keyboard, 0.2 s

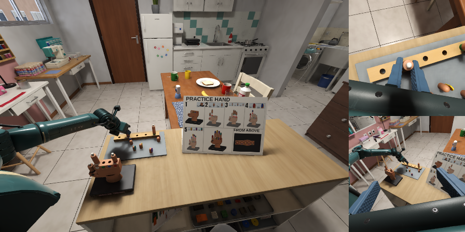R 226 66 122, -67 35 66, 69 -3 72, 110. L -268 517 554, 17 86 48, 94 0 -34, 17. Base. Camera 582, 0 59 81, 100 0 0

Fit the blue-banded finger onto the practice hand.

L> r10 x17
